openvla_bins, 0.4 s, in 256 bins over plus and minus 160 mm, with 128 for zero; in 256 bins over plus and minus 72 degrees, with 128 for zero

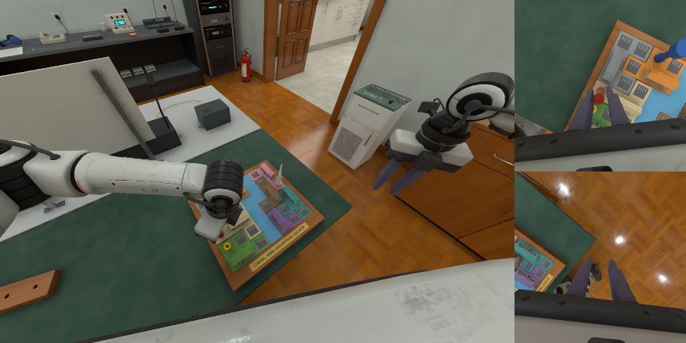R 357 44 477, 0 63 77, 92 30 -25, 34. L -114 161 492, -23 55 80, 35 -72 60, 26. Base. Camera 1344, 0 -63 -77

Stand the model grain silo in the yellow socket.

128 128 128 128 128 128 68 128 121 120 128 128 128 51 128 128 128
